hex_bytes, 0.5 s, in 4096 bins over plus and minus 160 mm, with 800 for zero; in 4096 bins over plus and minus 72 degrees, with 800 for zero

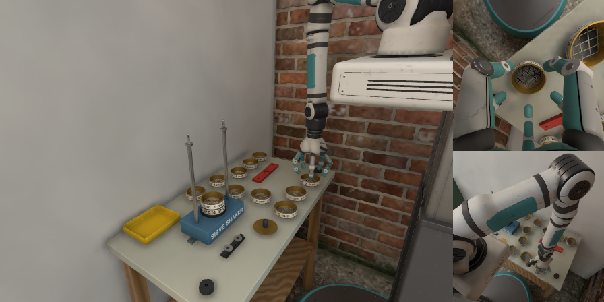R 333 481 953, 0 100 -1, -81 0 59, 89, tips 0 -53 146, 50 -17 146, 31 43 146, -31 43 147, -50 -17 146. Base. Camera 543, -2 37 93, 100 4 0

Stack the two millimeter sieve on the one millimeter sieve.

7F58028188008008006F5800800800800800800800800800800800800800800800800800800
